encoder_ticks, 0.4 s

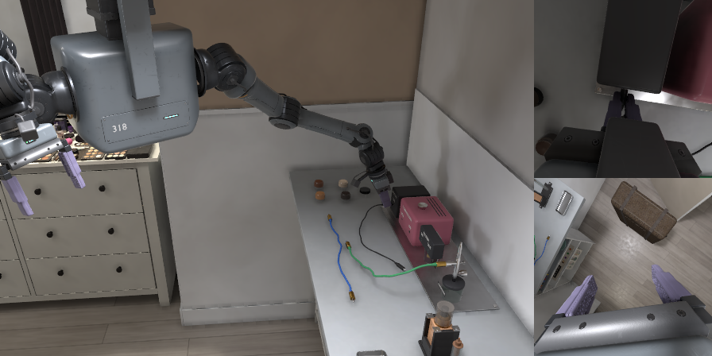R joints -4 119 33 139 -65 31 -36, 357 -278 539, 23 17 -96, 30 -95 -10, 94. L joints -27 45 45 50 -46 -28 66, 145 822 55, 16 29 -94, 88 -48 0, 11. Torso joints 684. Base. Camera 1224 -345 962, -76 46 -46, 53 85 -3
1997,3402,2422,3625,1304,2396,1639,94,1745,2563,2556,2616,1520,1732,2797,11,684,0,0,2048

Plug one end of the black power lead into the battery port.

1992,3405,2425,3625,1309,2394,1644,94,1765,2582,2545,2587,1548,1747,2775,0,684,0,0,2048
